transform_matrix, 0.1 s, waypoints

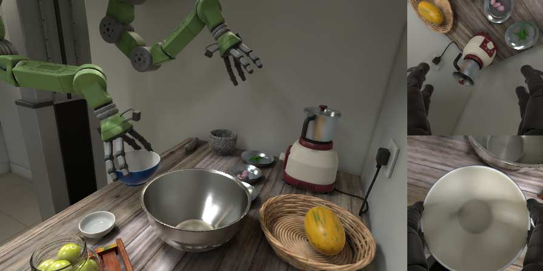R 356 -122 129, 44 12 -89, 27 -96 0, 126, tips 18 -78 144, 18 79 144, -18 79 143, -18 -79 143. L 554 228 372, 61 4 -79, -56 73 -39, 126, tips 18 74 147, 18 -74 147, -18 -74 147, -18 74 147. Camera 816 -614 457, -41 84 -34, 89 45 4
right matrix: 0.858 0.272 0.435 0.356 0.244 -0.962 0.121 -0.122 0.452 0.002 -0.892 0.129; gripper: 0.126; thumb: 0.018 -0.078 0.144; index: 0.018 0.079 0.144; middle: -0.018 0.079 0.143; ring: -0.018 -0.079 0.143
left matrix: -0.562 -0.559 0.610 0.554 -0.683 0.729 0.040 0.228 -0.467 -0.394 -0.792 0.372; gripper: 0.126; thumb: 0.018 0.074 0.147; index: 0.018 -0.074 0.147; middle: -0.018 -0.074 0.147; ring: -0.018 0.074 0.147

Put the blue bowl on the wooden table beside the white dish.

right matrix: 0.872 0.204 0.445 0.352 0.182 -0.979 0.094 -0.121 0.455 -0.001 -0.890 0.096; thumb: 0.018 -0.060 0.150; index: 0.019 0.049 0.152; middle: -0.017 0.058 0.150; ring: -0.017 -0.055 0.151
left matrix: -0.565 -0.565 0.601 0.554 -0.682 0.730 0.045 0.228 -0.464 -0.385 -0.798 0.372
